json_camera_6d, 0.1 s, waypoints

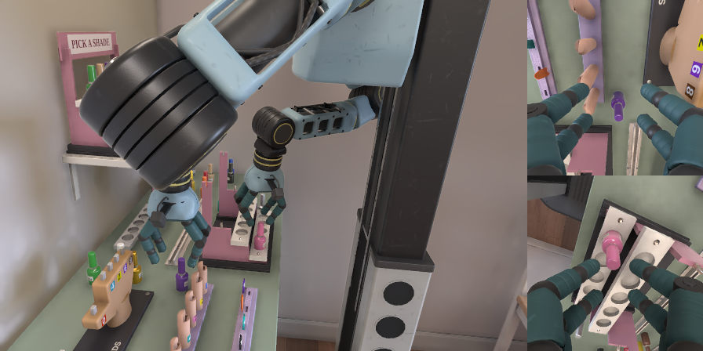R -13 91 837, -15 85 50, -94 4 -35, 28, tips 19 -22 131, 19 22 131, -19 22 131, -19 -22 131. L -161 142 670, -5 93 37, -100 -8 5, 50, tips 19 33 131, 19 -34 131, -19 -33 131, -19 33 131. Base. Camera 511, 6 -93 -37
{"right": {"position": [-0.013, 0.091, 0.837], "rotation": [0.315, 0.520, -0.794, -0.938, 0.040, -0.345], "gripper": 0.028, "thumb": [0.019, -0.022, 0.131], "index": [0.019, 0.022, 0.131], "middle": [-0.019, 0.022, 0.131], "ring": [-0.019, -0.022, 0.131]}, "left": {"position": [-0.161, 0.142, 0.670], "rotation": [-0.079, 0.370, -0.925, -0.996, -0.077, 0.054], "gripper": 0.050, "thumb": [0.019, 0.033, 0.131], "index": [0.019, -0.034, 0.131], "middle": [-0.019, -0.033, 0.131], "ring": [-0.019, 0.033, 0.131]}, "base": [0.000, 0.000, 0.000]}

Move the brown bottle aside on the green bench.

{"right": {"position": [-0.009, 0.045, 0.904], "rotation": [0.496, 0.519, -0.696, -0.847, 0.112, -0.520], "gripper": 0.028, "thumb": [0.019, -0.022, 0.131], "index": [0.019, 0.022, 0.131], "middle": [-0.019, 0.022, 0.131], "ring": [-0.019, -0.021, 0.130]}, "left": {"position": [-0.161, 0.142, 0.669], "rotation": [-0.079, 0.369, -0.926, -0.996, -0.077, 0.054], "gripper": 0.051, "thumb": [0.019, 0.033, 0.131], "index": [0.019, -0.033, 0.131], "middle": [-0.019, -0.033, 0.131], "ring": [-0.019, 0.032, 0.131]}, "base": [0.000, 0.000, 0.000]}
